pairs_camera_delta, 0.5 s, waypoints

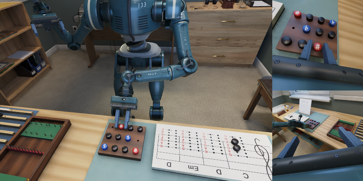R -409 -282 782, 48 74 -47, -86 29 -43, 110. L -62 147 687, -11 97 -24, -98 -7 18, 30. Base. Camera 1349, -6 -77 -63

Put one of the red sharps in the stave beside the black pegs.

L: position x=+0 y=-1 z=+0 rotation rx=+0.0 ry=-0.1 rz=+0.0 grip=-30 | base forward=+0 left=+0 turn_left=+0.0
